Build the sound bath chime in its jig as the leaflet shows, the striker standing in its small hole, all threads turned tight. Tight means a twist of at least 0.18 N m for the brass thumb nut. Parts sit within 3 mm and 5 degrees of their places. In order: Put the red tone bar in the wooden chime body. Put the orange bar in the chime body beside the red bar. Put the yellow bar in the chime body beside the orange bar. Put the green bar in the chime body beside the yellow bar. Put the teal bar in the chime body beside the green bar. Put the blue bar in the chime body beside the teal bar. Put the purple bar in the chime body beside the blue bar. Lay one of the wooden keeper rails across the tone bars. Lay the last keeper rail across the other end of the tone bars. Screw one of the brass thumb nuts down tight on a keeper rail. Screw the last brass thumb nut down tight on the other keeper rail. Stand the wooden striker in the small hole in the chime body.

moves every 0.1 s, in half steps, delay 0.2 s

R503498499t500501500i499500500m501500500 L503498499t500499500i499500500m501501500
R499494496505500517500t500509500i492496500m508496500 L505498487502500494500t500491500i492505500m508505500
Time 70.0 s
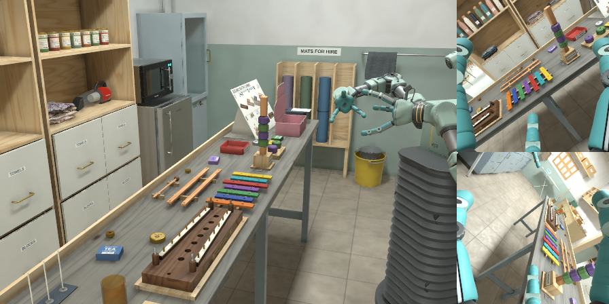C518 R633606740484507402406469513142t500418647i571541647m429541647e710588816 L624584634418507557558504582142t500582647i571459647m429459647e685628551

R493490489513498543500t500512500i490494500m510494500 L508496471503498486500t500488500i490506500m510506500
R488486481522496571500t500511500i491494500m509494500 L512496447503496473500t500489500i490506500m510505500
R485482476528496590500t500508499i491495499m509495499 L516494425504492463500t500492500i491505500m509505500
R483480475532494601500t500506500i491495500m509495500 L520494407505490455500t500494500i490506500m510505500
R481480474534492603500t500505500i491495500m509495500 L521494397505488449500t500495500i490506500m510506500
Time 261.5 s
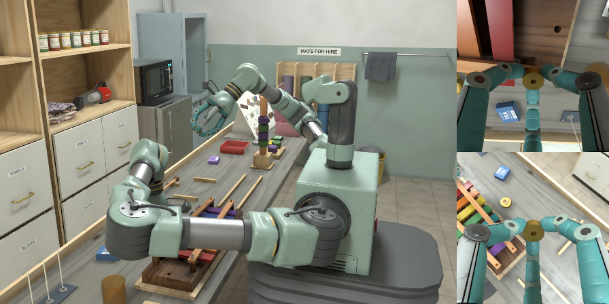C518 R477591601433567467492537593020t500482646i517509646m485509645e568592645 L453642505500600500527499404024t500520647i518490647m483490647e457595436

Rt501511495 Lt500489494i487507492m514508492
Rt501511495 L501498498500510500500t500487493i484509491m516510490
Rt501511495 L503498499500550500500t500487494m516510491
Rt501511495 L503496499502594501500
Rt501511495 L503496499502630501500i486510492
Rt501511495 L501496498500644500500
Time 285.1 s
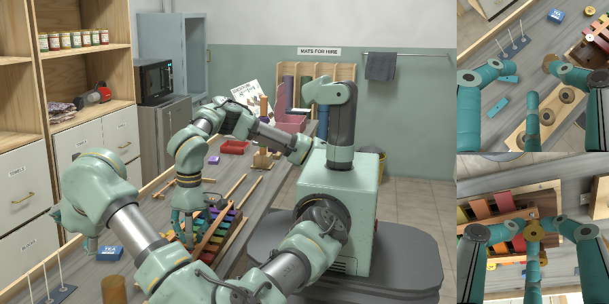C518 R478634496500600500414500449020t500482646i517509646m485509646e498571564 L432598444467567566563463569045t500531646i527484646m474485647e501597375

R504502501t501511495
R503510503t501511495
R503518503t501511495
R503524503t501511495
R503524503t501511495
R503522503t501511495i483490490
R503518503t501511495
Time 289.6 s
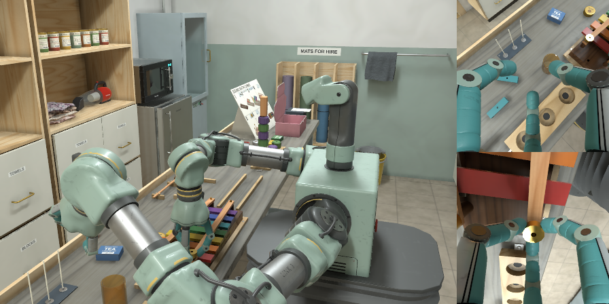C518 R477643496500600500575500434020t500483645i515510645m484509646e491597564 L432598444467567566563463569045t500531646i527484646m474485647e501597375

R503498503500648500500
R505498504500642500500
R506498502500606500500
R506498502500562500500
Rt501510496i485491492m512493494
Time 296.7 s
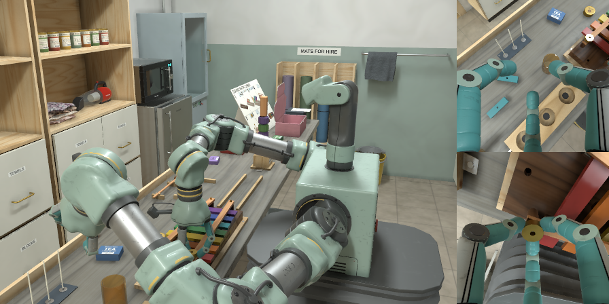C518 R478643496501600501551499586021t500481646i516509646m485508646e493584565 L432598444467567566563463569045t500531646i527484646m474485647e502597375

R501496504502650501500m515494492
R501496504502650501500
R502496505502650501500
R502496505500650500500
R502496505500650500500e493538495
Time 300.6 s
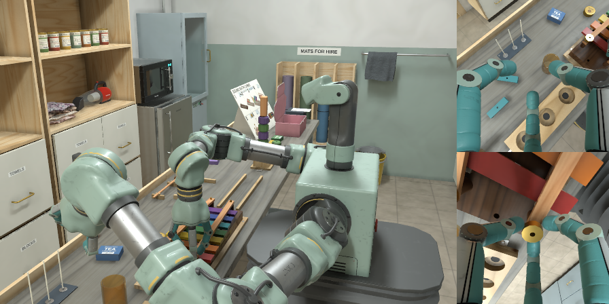C518 R478642497500600501596500473027t500479645i519511646m482511646e492590565 L432598444467567566563463569045t500531646i527484646m474485647e502597374

R503498503498350499500
R503496503500350500500
R504496501500352500500i501500500m499500500
R502498501500352500500e506482496
R502498501500352500500
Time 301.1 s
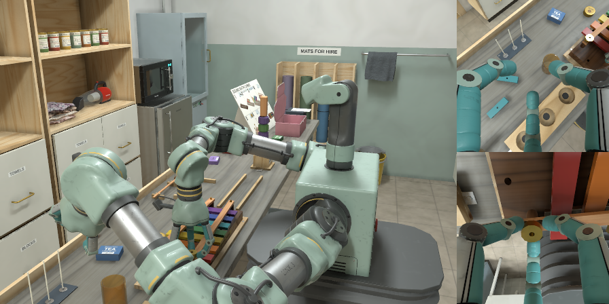C518 R478643497500600500579500561027t500479646i519511646m483511646e493584565 L432598444467567566563463569045t500531646i527484646m474485647e502597374

R502498501500350500500
R504496501500350500500
R504496501498350499500
R504498501498350499500
R501498503498350499500t500499500m499500500
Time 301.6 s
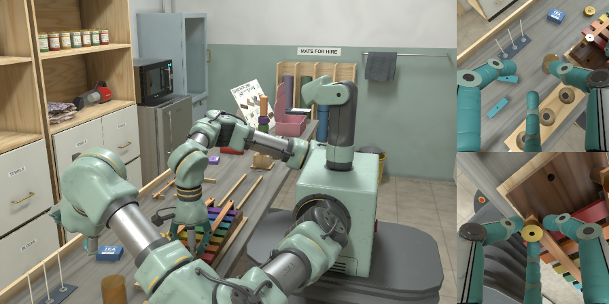C518 R478642496500600501478499598028t500479646i520511647m482511646e495580565 L432598444467567566563463569045t500531646i527484646m474485647e502597375

R501498503500350500500e501492496
R501498503500350500500
R504496501500350500500t500499501
R504498501500360500500m499501501
R504496501500400500500
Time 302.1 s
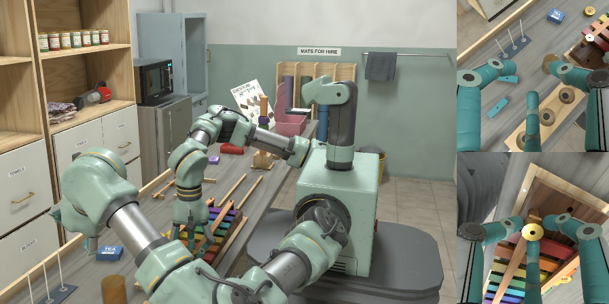C518 R478642497500600500409500541029t500478646i520511647m481511646e495577564 L432598444467567566563463569045t500531646i527484646m474485647e502597374

R504498501
hold
R502498501t500505500i496498500m504497500
hold
Rt500505500i496498500m504497500
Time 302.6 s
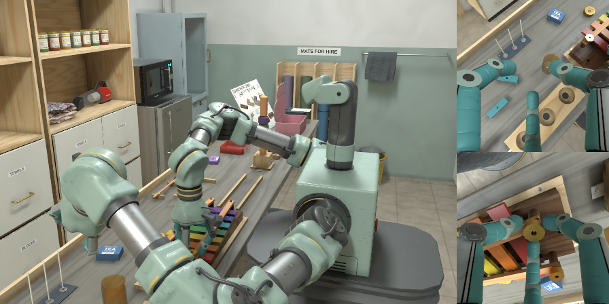C518 R478642497500600501405500468030t500477647i520511647m480512647e496575564 L432598444467567566563463569045t500531646i527484646m474485647e502597374

Rt500501499i498499499m502499499
Rt500505497i493496496m506496496
Rt500509495i488493493m512493493
R504498501500510500500t500511495i486492492m513492493
R504496501500550500500t500508497i489493495m510494496
R504496501499594502500
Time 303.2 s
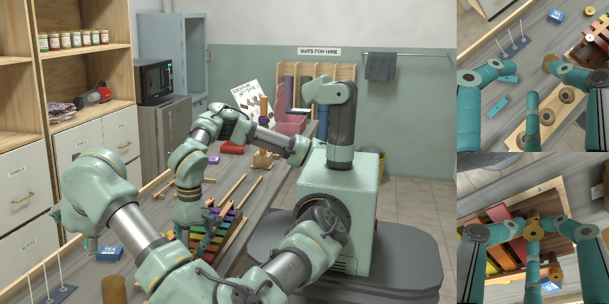C518 R478643497500600501405500468021t500482646i517510646m485509646e496575564 L432598444467567566563463569045t500531646i527484646m474485647e502597374

R504496501499630502500m509494495
R504496501499644502500i489494495e493520502
R504496501500648500500
R502496501500650500500t500509496i488494494m509493495
R502496501500650500500t500508497i489494495m508493496
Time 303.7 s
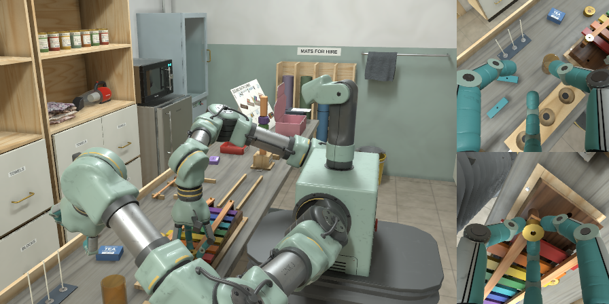C518 R478643497500600500407500536021t500482646i517509646m485510646e496576564 L432598444467567566563463569045t500531646i527484646m474485647e502597374

R502496501499650502500t500509496i487494494m510493495
R501496503499650502500t500508496i489495495m509494495
R501496503500650500500t500509496i489494495e494520500
R501496503500652500500t500508496i490494495
R501496503500652500500t500509496i489494495m510494495
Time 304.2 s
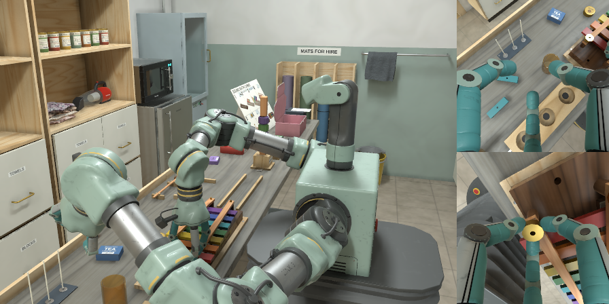C518 R478643496500600500483500599021t500481646i516509646m484509646e494580565 L432598444467567566563463569045t500531646i527484646m474485647e502597374

R501496503502652501500t500511495i488493493m512493493e492528499
R501496503502650501500t500512495i486492493m513492493
R501496503502650501500t500512494i486492492m514492492
R501496503499650502500i486491492
R503496503499650502500m514491492
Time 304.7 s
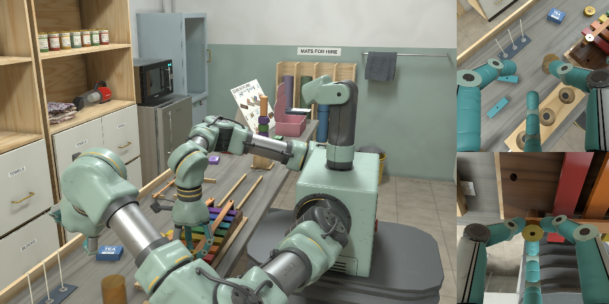C518 R478643496501600500569499572021t500482646i516509646m484509646e493585565 L432598444467567566563463569045t500531646i527484646m474485647e502597374

R503496503499650502500
R503496503500650500500e493530495
R503496503500650500500
R503496503500652500500
R503496503500652500500e493538491
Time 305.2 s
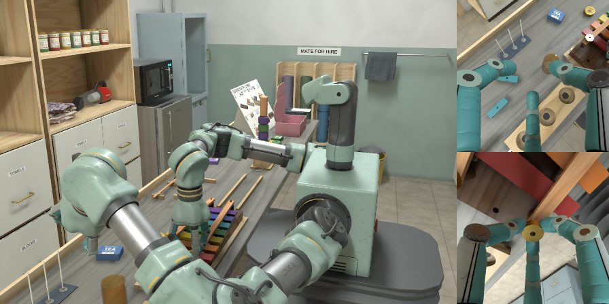C518 R478643496500600500595500468021t500482646i516510646m484509646e492590565 L432598444467567566563463569045t500531646i527484646m474485647e502597374

R503496503500650500500
R503496503501650498500
R503496503501650498500
R503496503500650500500
R503496503502650501500e495540483
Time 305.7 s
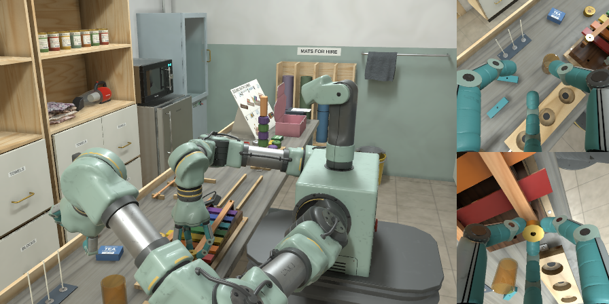C518 R478643496500600500520500402021t500482645i516510646m484509646e490597565 L432598444467567566563463569045t500531646i527484646m474485647e502597374

R503494503502640501500
R503496503500600500500
R503494503500556500500
hold
hold
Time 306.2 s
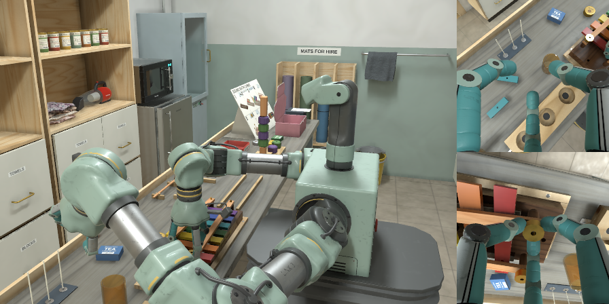C518 R477643496500600500438500421021t500482645i517509646m485509646e490604563 L432598444467567566563463569045t500531646i527484646m474485647e502597374

hold
Rt500511495m512490493
Rt500505498i493495497m506495497
Rt500499500i500500501m500501500
Rt500498500i501501500m499501500
R504496501t500497500i502501500m498501500
Ri501501499
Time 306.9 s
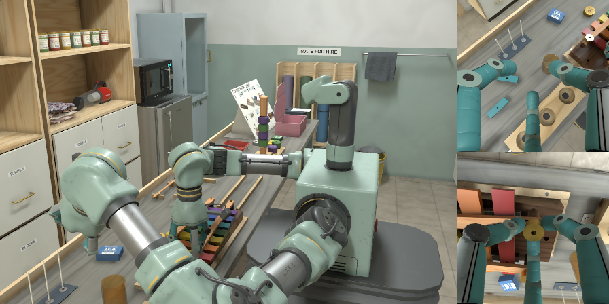C518 R477643497500600500431500428022t500481646i518510647m485510646e490605562 L432598444467567566563463569045t500531646i527484646m474485647e502597374

Rt500499500
Ri500500499
hold
R504498501500472500500m498501500
R504498501500428500500t500499500
R504498501500386500500t500498500m497500500
R504498501500362500500t500498501
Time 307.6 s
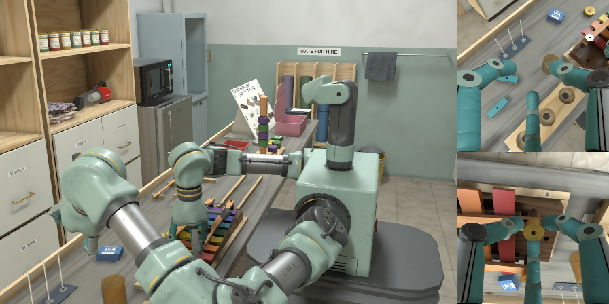C518 R478642497500600500432500427027t500479646i520511646m483511646e490605562 L432598444467567566563463569045t500531646i527484646m474485647e502597374

R504496501500356500500i501501501
R502496501500354500500
R502496501498352499500e505466504
R502498501498352499500
R504498501500352500500
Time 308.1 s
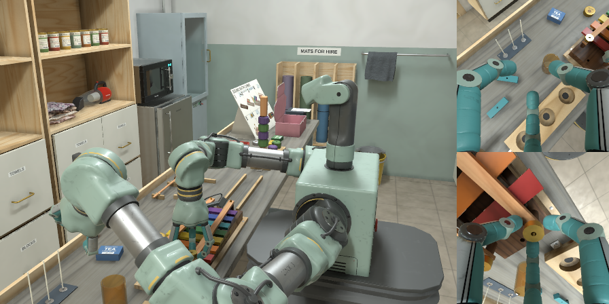C518 R478642497500600501504501400030t500477647i520511646m480511646e490597564 L432598444467567566563463569045t500531646i527484646m474485647e502597374

R503498503500352500500
R503496503500352500500e506470502
R501496503500352500500
R502496501500352500500
R502498501500352500500
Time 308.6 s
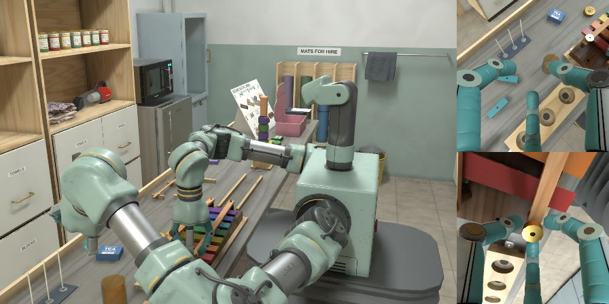C518 R478643497500600500592500460031t500477647i521512647m480511646e492590565 L432598444467567566563463569045t500531646i527484646m474485647e502597375

R504498501500352500500
R504498501500352500500e505480498
R504498501498352499500
R504498501500352500500
R502496501500352500500
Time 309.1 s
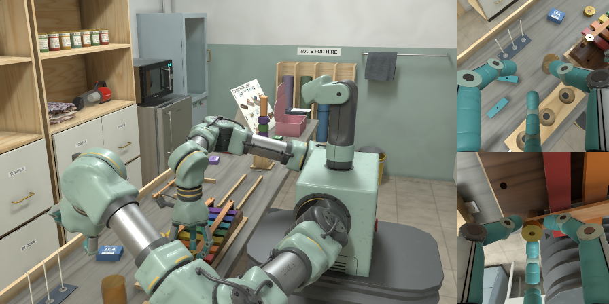C518 R478642497500600501587500549031t500477647i521512647m480511646e493584565 L432598444467567566563463569045t500531646i527484646m474485647e502597374

R502496501500352500500
R502496501500352500500
R502498501498352499500
R503498503500352500500e503490497
R503498503500352500500
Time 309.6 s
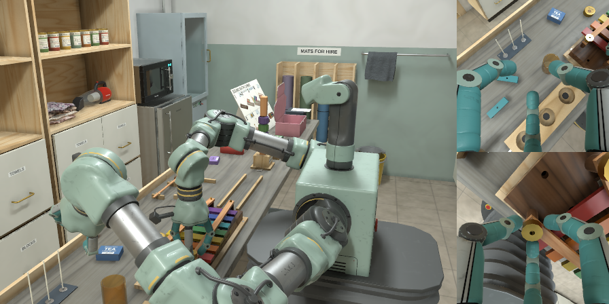C518 R478642496500600501504499600031t500477647i521512647m480511646e494580565 L432598444467567566563463569045t500531646i527484646m474485647e502597374

R504498501500380500500
R502498501500424500500
hold
Rt500501500i499499500
Rt500510500i491495500m507496501
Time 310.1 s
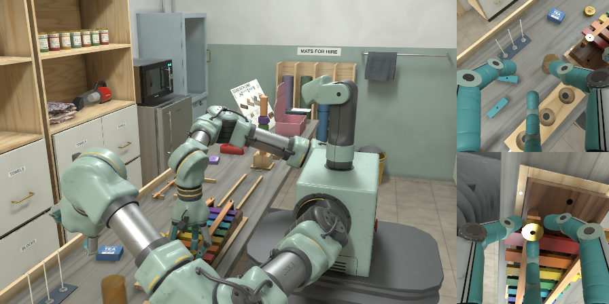C518 R478642497500600500421500561031t500477647i521512647m480511646e495577565 L432598444467567566563463569045t500531646i527484646m474485647e502597374

Rt500504499i495497498m504498499
Rt500513494i483490491m516491492
Rt500522486i473484480m526485481
Rt500525485i471483477m527484479
Rt500519489i477486484m522488486
